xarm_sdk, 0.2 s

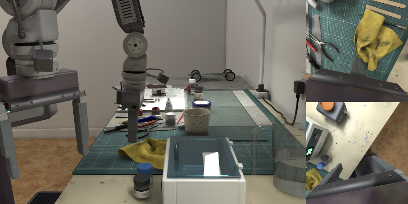R 399 75 130, 0 0 -100, 0 -100 0, 110. L 212 380 31, -6 -6 -100, 71 -71 0, 0. Camera 891 -99 345, -75 62 -25, 64 76 -4
right.set_servo_cartesian([399.2, 74.9, 129.9, -179.8, 0.1, 0.0])
right.set_gripper_position(850)
left.set_servo_cartesian([211.6, 379.5, 31.1, -180.0, 4.9, 45.0])
left.set_gripper_position(0)

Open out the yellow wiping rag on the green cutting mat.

right.set_servo_cartesian([399.3, 74.9, 129.7, -179.9, 0.0, 0.0])
left.set_servo_cartesian([210.2, 379.5, 12.6, -179.9, 4.0, 45.0])
